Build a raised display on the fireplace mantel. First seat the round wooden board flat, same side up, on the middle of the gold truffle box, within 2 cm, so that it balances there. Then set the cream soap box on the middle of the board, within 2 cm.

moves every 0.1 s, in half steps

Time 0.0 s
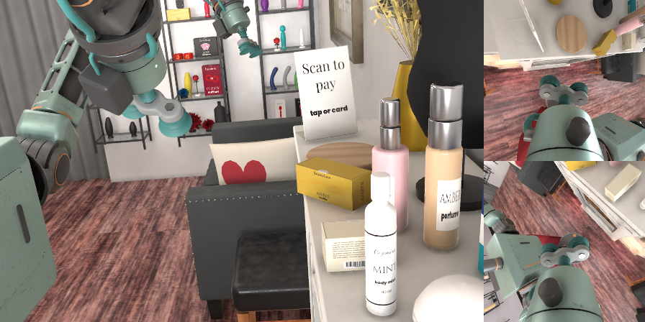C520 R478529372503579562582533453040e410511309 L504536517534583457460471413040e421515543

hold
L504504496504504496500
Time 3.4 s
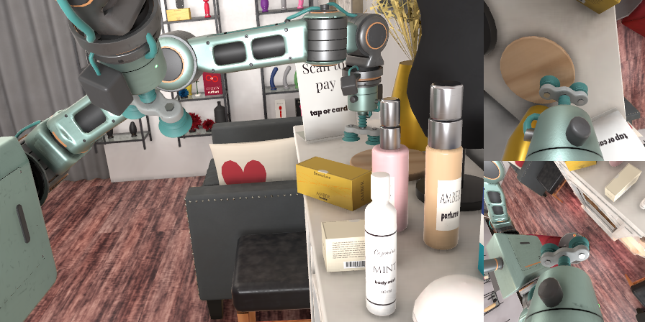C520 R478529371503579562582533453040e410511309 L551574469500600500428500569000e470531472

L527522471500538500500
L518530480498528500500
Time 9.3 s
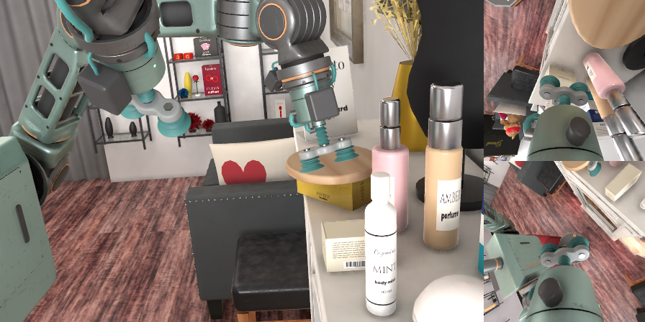C520 R477529371503579562582533453040e410511309 L525559401518597481598485514040e447511454

L528536431511540507500
L524538452506524505500
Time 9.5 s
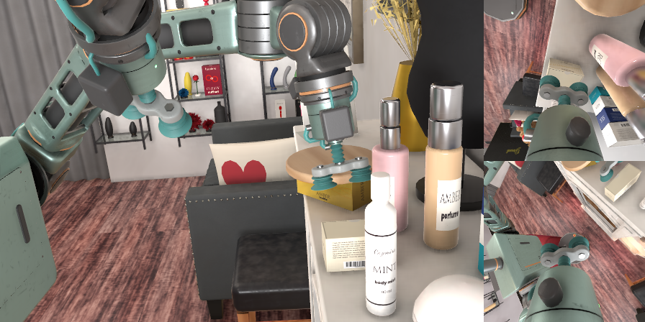C520 R478529371503579562582533453040e410511309 L528562393512598484599488498040e455521449

L515532476502508502500
L505514493500502500500
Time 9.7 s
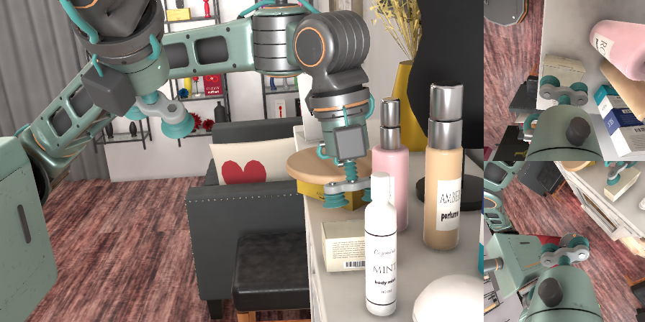C520 R478530371503579562582534453040e410511309 L530566390510598484599489495040e458527446

hold
L498498502
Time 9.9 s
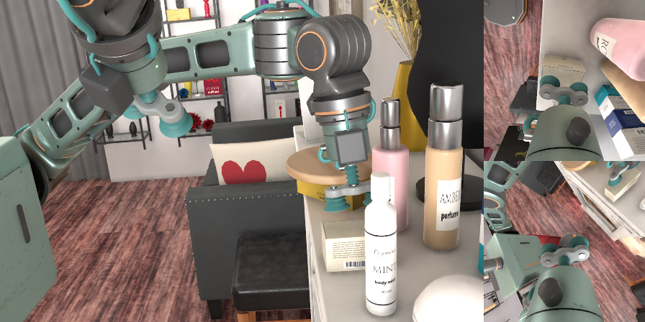C520 R478529372503579562582533454040e410511309 L530567390510598484599489494040e458528446

hold
hold
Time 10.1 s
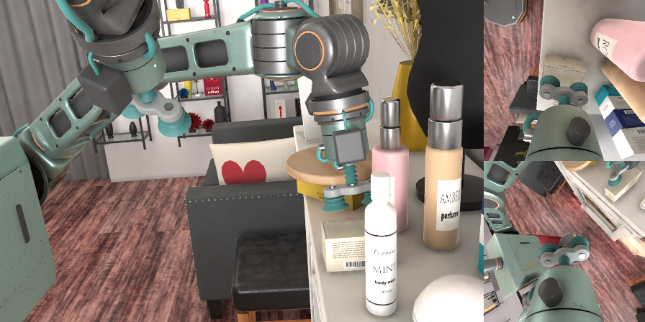C520 R478529372503579562582533453040e410511309 L530567390510598484599489494040e458527446

Le506508501
Le512516501
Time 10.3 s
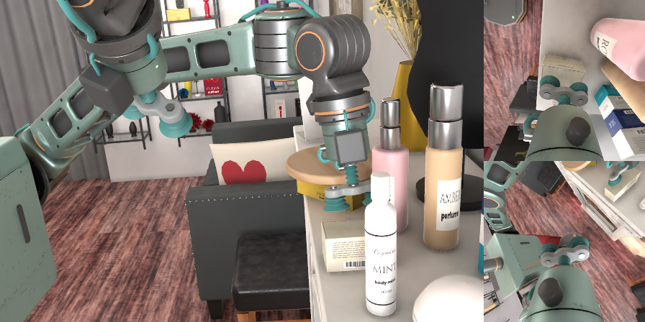C520 R478529371503579562582533454040e410511309 L530567390510598484599489494040e459528446

Le514518502
L500502500500500500460e514520500
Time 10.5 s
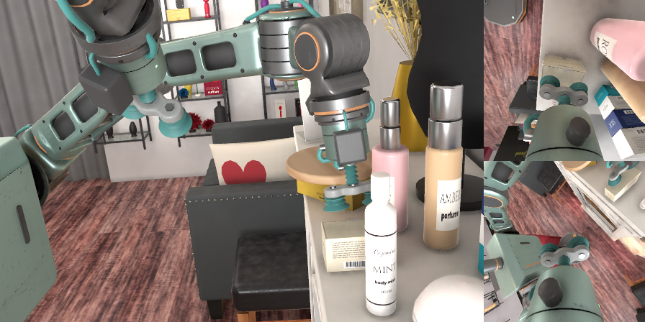C520 R478529371503579562582533453040e410511309 L530567390511598484599488494040e460530446

L500508500504498502500
L500516498507498507500
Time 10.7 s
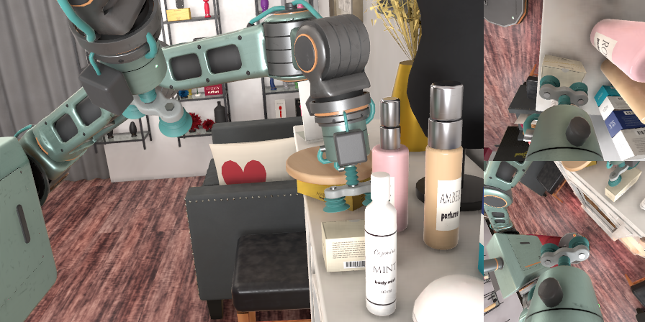C520 R478529372503579562582533453040e410511309 L530567390510598485599489495000e461532446

L500522496509500507500
L500526498511500507500
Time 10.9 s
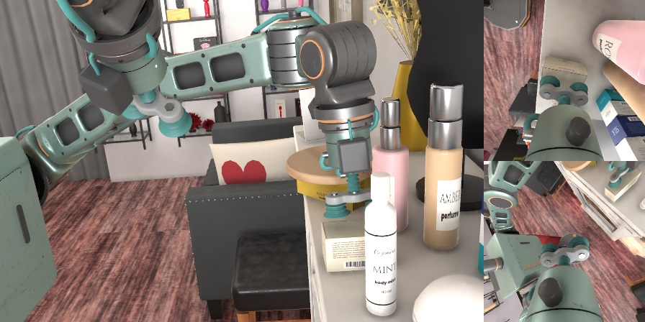C520 R478529371503579562582533453040e410511309 L530570389507599489600492494000e463536444

L500522500509498507500
L500518502507498507500
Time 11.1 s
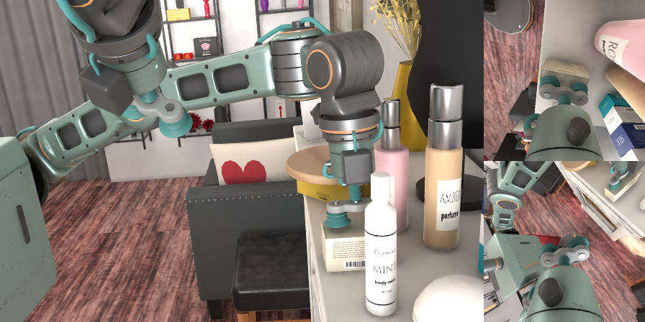C520 R478529371503579562582533453040e410511309 L530572389505600493600495495000e464540442

L500514502
L498510500502500500500
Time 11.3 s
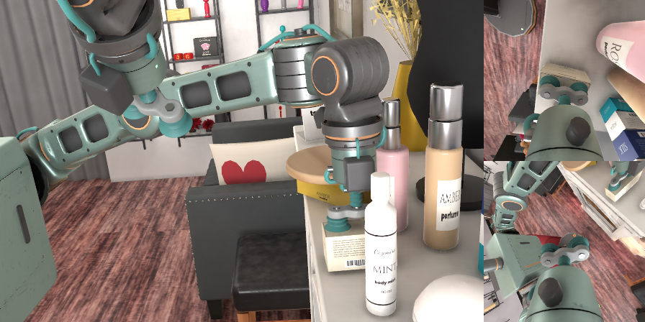C520 R478529371503579562582533453040e410511309 L530574389503600494600497495000e465543442

L498506500
L500506500
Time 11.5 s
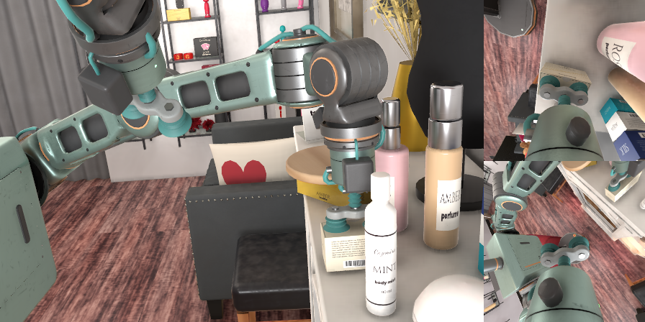C520 R478529372503579562582533453040e410511309 L530574390503600495600497495000e465542441

hold
hold
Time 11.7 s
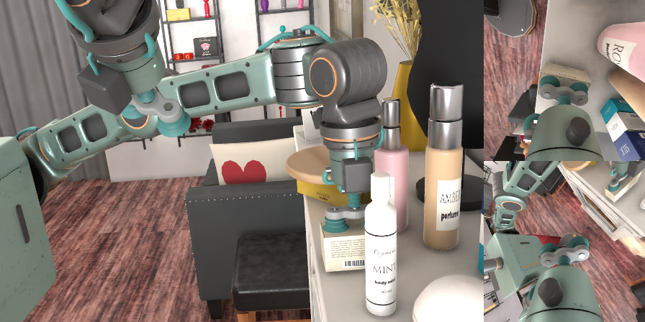C520 R478529372503579562582533453040e410511309 L530574390503600495600497495000e465542441

L496486504
L489466511
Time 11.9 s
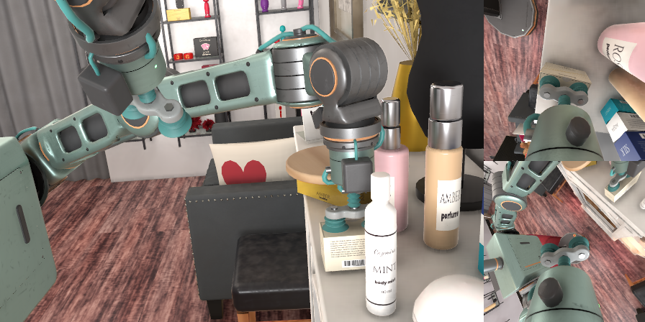C520 R478529371503579562582533454040e410511309 L529573390503600495600497495000e464541442

L479442526500500500500
L471428541
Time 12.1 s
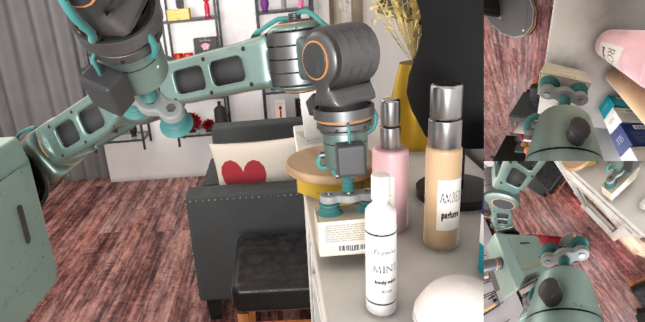C520 R478529371503579562582533454040e410511309 L528568392503600495600497495000e462535444

L469428559502500502500
L475436576504500502500
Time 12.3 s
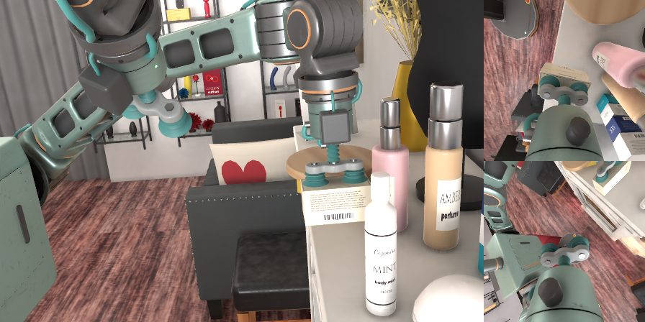C520 R478529371503579562582533454040e410511309 L524560398503600495600497495000e459526449

L488452589504500502500
L501470597504500502500
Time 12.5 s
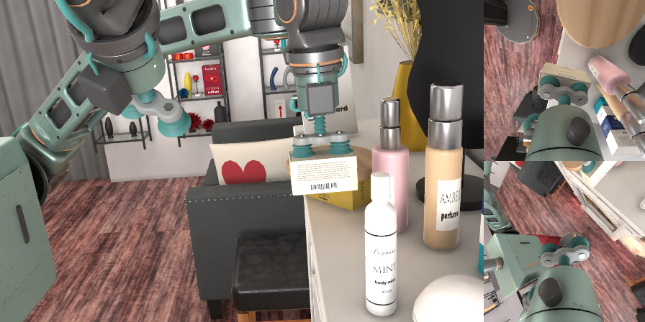C520 R478529371503579562582533454040e410511309 L522554408502600497600497495000e456519455

L517484601504500502500
L527490600504500502500
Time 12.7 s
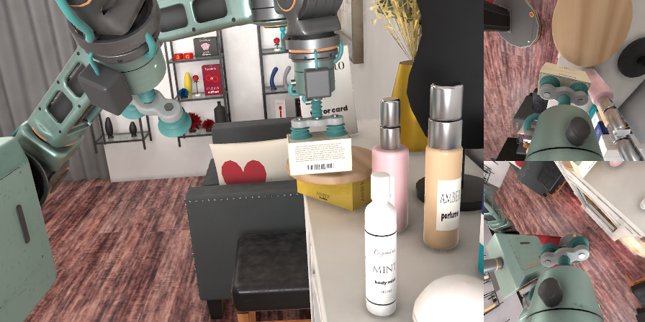C520 R478529372503579562582533454040e410511309 L524552419502600498600498495000e455516461

L532496594504500502500
L533502582e524512539
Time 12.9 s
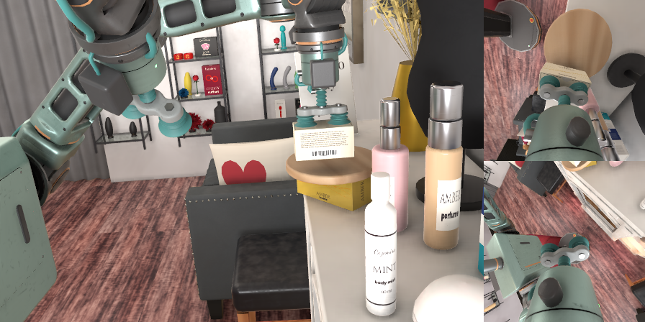C520 R478529372503579562582533453040e410511309 L527551429501600499600499495000e456515466

L527508561502500500500
L518510540
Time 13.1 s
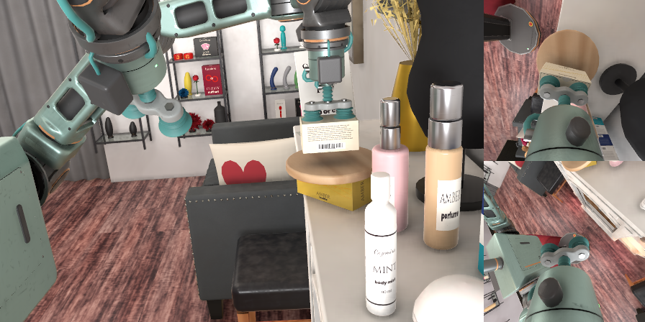C520 R478529372503579562582533453040e410511309 L530552437500600499600500495000e459517469

L506506519
hold
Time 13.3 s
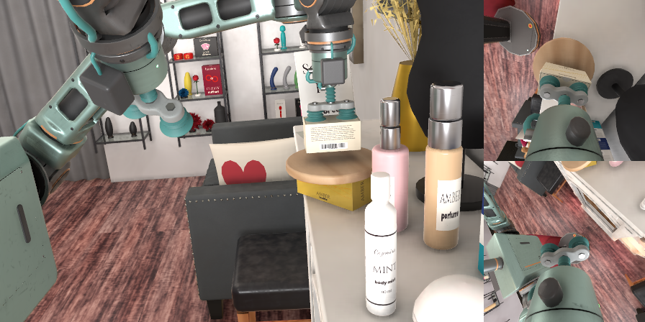C520 R478529372503579562582533453040e410511309 L531553439500600500600500495000e459517470

hold
L500500500
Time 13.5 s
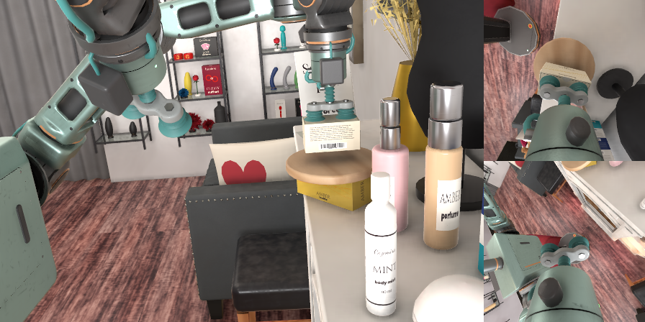C520 R478529371503579562582533454040e410511309 L531553439500600500600500495000e459517470

hold
hold
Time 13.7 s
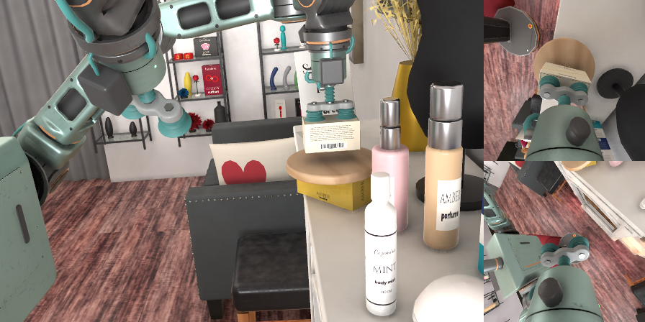C520 R478529371503579562582533453040e410511309 L531553439500600500600500495000e459517470

hold
L500500500
hold
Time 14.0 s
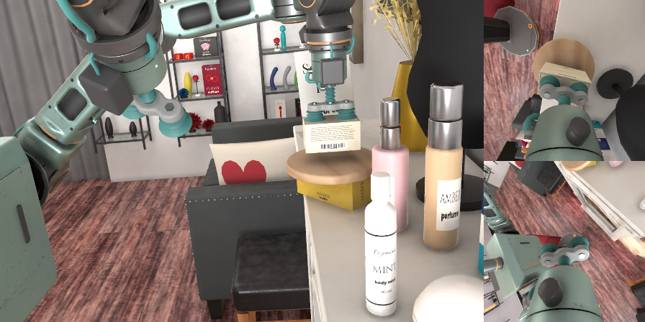C520 R478529371503579562582533454040e410511309 L531553439500600500600500495000e459517470

hold
L502500502
hold
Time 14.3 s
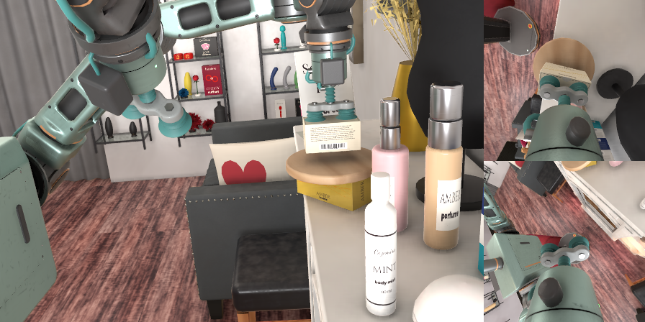C520 R478529371503579562582533454040e410511309 L531553439500600500600500495000e459517470

L500504502
L500512502
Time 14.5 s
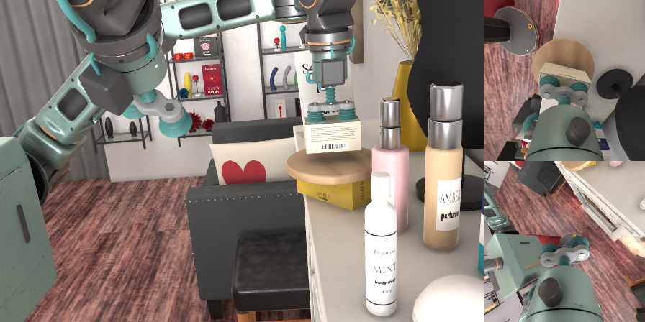C520 R478529372503579562582533453040e410511309 L531553440500600500600500495000e459517470

L500518500
L500520500
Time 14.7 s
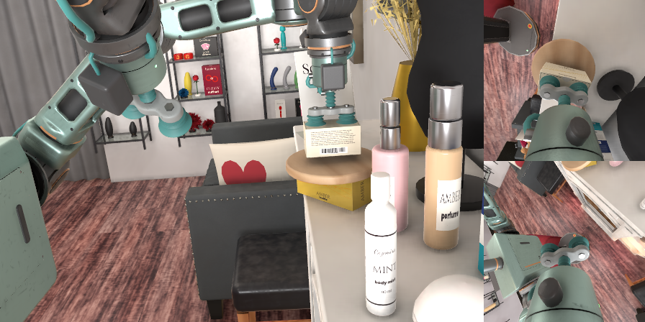C520 R478529371503579562582533454040e410511309 L531555440500600500600500495000e459517470

L500518500
L500514502
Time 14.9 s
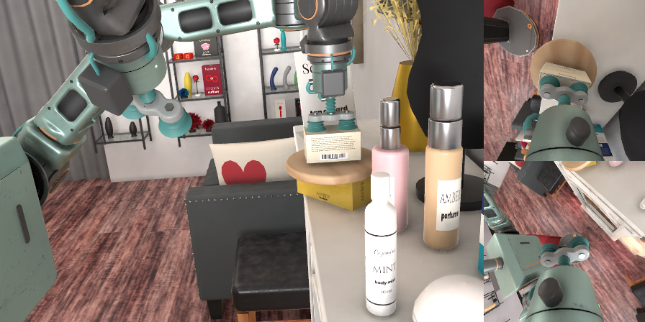C520 R478529371503579562582533453040e410511309 L531558440500600500600500495000e459517469

L500508500
L500506500
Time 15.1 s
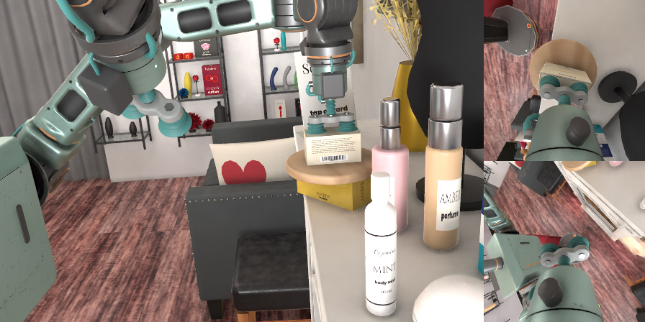C520 R478529371503579562582533453040e410511309 L531558440501600500600499495000e458516469

hold
hold
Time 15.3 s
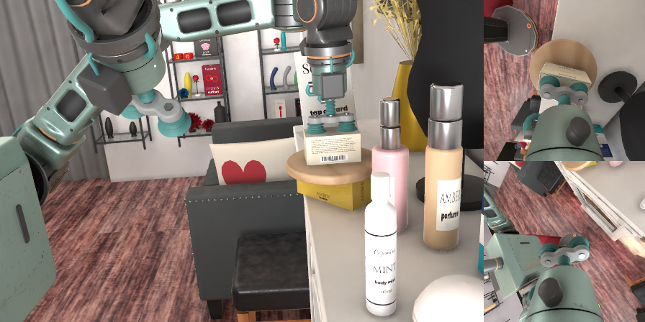C520 R478529372503579562582533454040e410511309 L531558440501600500600499495000e458517469

Le498498500
Le487488494
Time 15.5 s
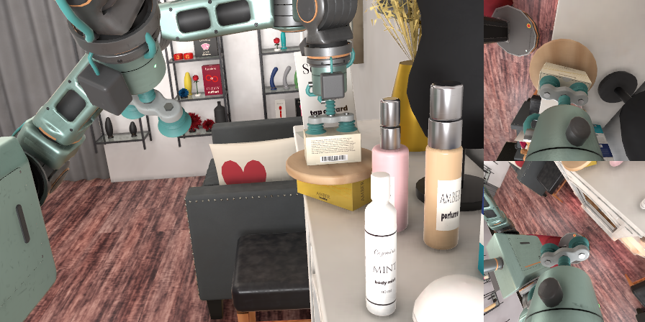C520 R478529371503579562582533454040e410511309 L531558440501600500600499495000e458516469

L502506500e479482490
Le479482490
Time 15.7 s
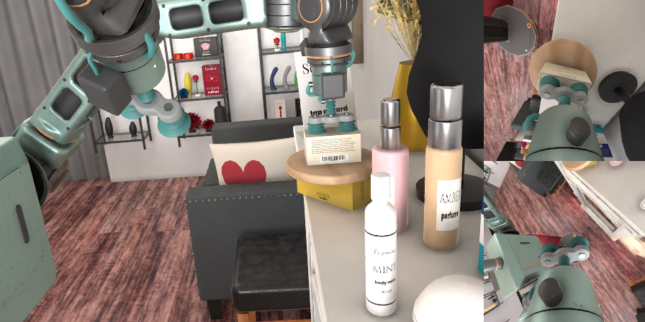C520 R477529371503579562582533454040e410511309 L531558440501600500600499495000e456514468

Le483486490
Le487490490
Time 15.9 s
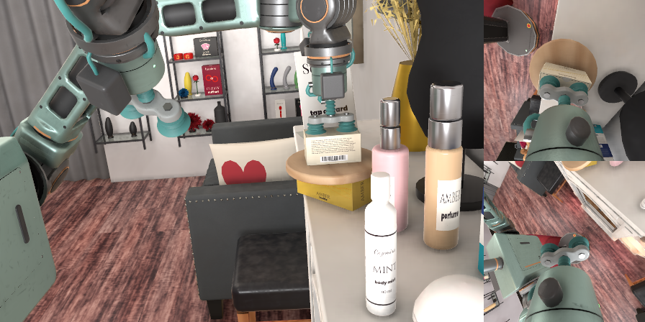C520 R477529371503579562582533454040e410511309 L531558439501600500600499495000e454512467

hold
L502506502e493496491
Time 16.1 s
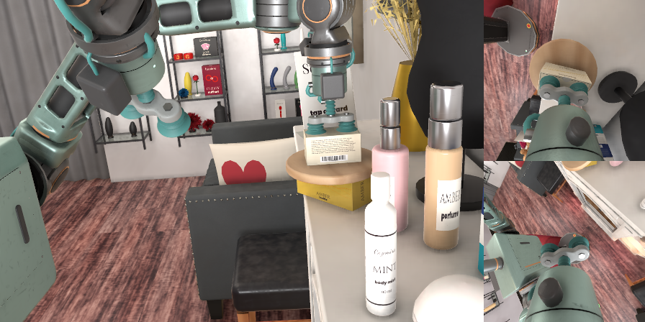C520 R477529371503579562582533454040e410511309 L531558439501600500600499495000e453512466

Le495498487
R502500500
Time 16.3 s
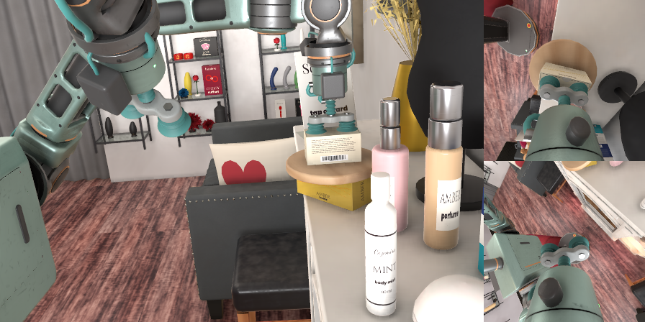C520 R477529371503579562582533453040e410511309 L531558440501600499600499495000e452511465

Le504508486
hold
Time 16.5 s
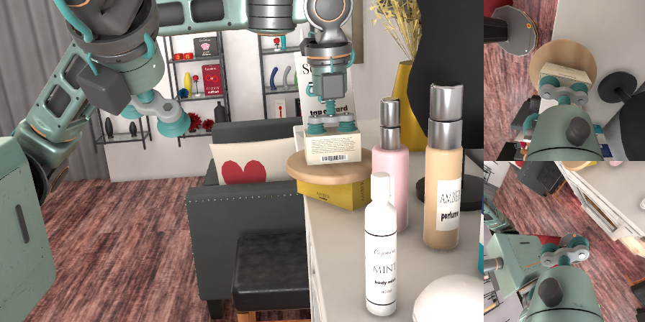C520 R477529371503579562582533454040e410511309 L531558440501600500600499495000e452512464

L502504500502500502500e510516481
Le515522476
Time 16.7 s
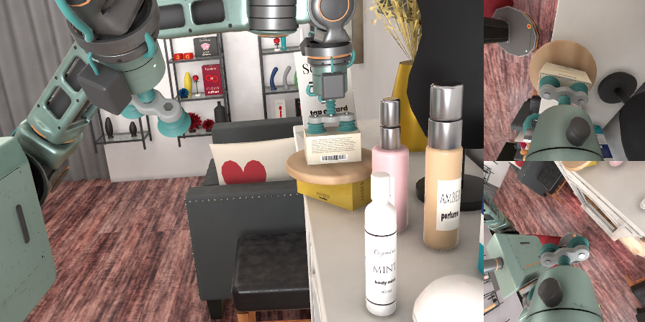C520 R477529372503579562582533453040e410511309 L531558440501600500600499495000e453513462

Le517526474
L500506500500500502530e517528472
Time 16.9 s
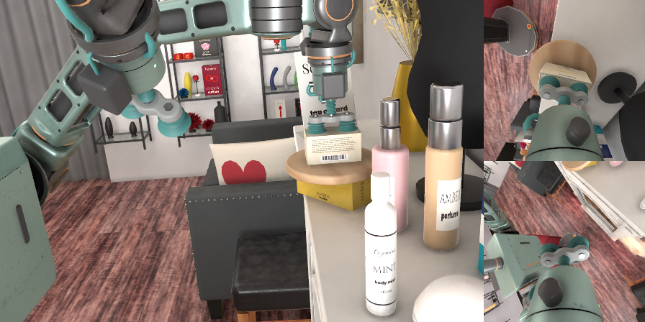C520 R478529371503579562582533453040e410511309 L531558440501600500600499496000e455515460

L500504500e512522479
hold
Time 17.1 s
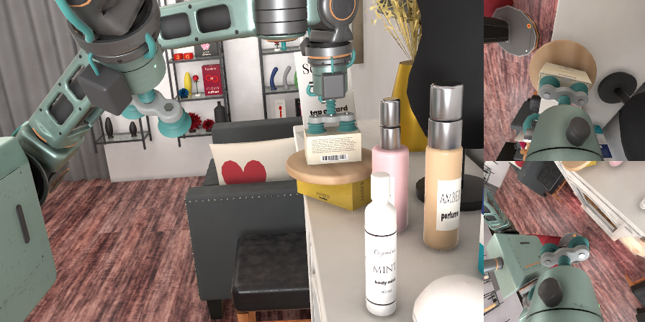C520 R478529371503579562582533454040e410511309 L531558440501600500600499496000e456518458

L500502500
L500500500
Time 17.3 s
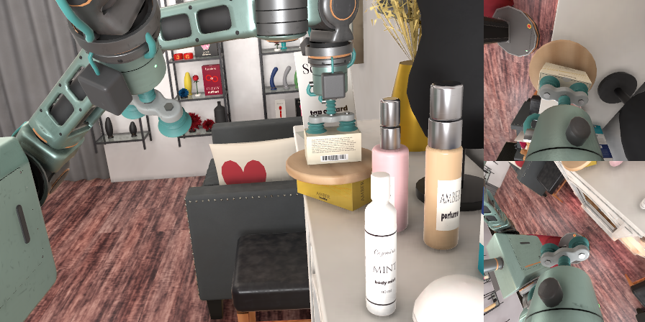C520 R478529371503579562582533453040e410511309 L531558440500600500600500495000e456518458

hold
L500496500
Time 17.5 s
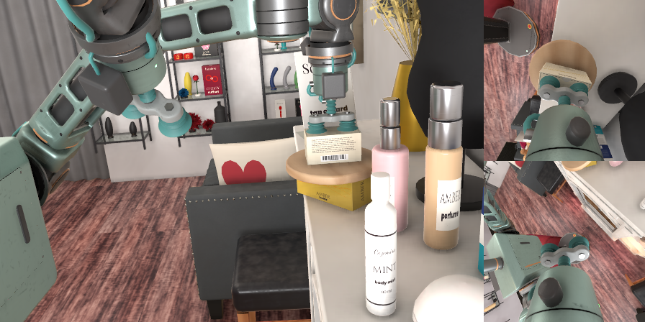C520 R478529371503579562582533453040e410511309 L532558440500600500600500495040e456518457

L498486500
L494474501500500498500
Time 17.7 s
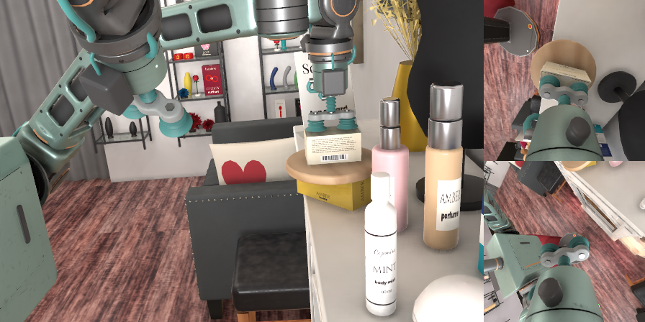C520 R478529371503579562582533453040e410511309 L531556440500600500600500495040e456518457

L485464506497500490500
L475458509492500479500
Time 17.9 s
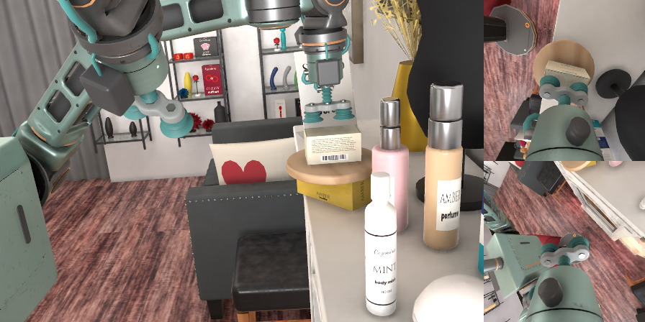C520 R478529371503579562582534454040e410511309 L530552440505600498600495496040e453515458

L468458513491500473500
L464462514491500469500
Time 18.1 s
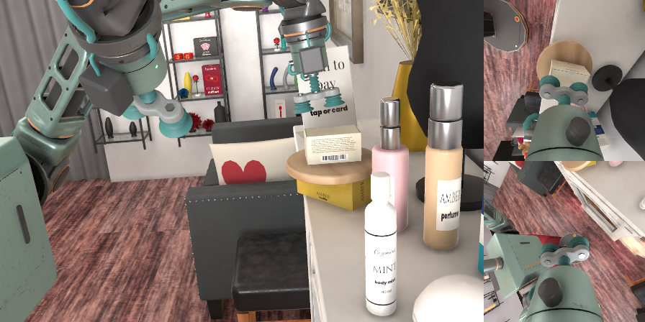C520 R478529371503579562582533454040e410511309 L526548442516598495599483496040e448508467

L464470512490500467500e464456619
L465472510490500467500e470474623
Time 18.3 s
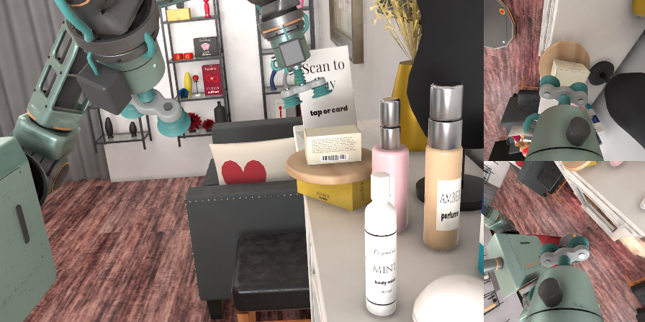C520 R477529371503579562582533454040e410511309 L522545443529595491596471497040e444503480

L465472510489502469500e469484611
L465472510491502473500e467488593
